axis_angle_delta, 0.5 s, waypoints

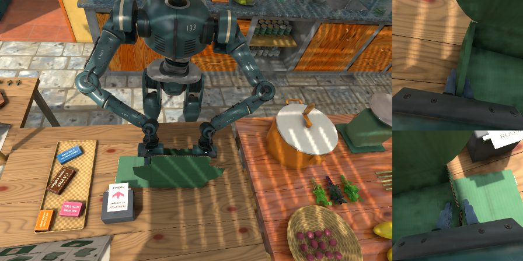R 528 -72 41, 50 2 -86, 5 -100 0, 28. L 508 174 24, 48 3 -88, 6 -100 0, 9. Base. Camera 991 22 1023, -57 10 -81, 0 99 12

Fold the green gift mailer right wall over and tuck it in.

right position: -0.9 -3.7 6.9; rotation: 0.84 0.54 0.05 8.3; gripper: 0.7
left position: 0.0 0.1 -0.3; rotation: -0.01 -0.98 0.20 0.8; gripper: 0.0
base: 0.0 0.0 0.0
